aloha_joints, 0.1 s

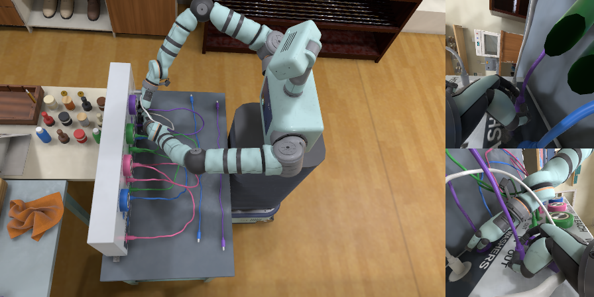R joints 107 45 -128 89 57 6 3, 589 -96 161, 57 0 -82, 0 100 0, 3, tips 17 28 90, 17 49 91, 6 38 53. L joints 83 16 -105 58 54 -3 2, 589 -86 46, 58 -9 -81, 1 99 -11, 4, tips 17 -26 90, 16 -49 91, 6 -38 53. Torso joints 287. Base. Camera 413 654 1382, -13 -42 -90, -99 5 12
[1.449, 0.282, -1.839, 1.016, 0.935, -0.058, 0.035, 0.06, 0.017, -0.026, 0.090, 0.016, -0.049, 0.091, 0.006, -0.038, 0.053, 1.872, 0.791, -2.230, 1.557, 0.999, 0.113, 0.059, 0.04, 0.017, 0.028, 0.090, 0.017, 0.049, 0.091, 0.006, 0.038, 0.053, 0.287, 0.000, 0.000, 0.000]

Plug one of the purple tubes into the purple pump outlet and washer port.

[1.459, 0.277, -1.862, 1.004, 0.945, -0.040, 0.038, 0.00, 0.017, -0.036, 0.085, 0.018, -0.038, 0.084, 0.006, -0.038, 0.052, 1.879, 0.780, -2.245, 1.544, 0.996, 0.129, 0.065, 0.00, 0.018, 0.040, 0.085, 0.018, 0.038, 0.086, 0.006, 0.038, 0.053, 0.287, 0.000, 0.000, 0.000]
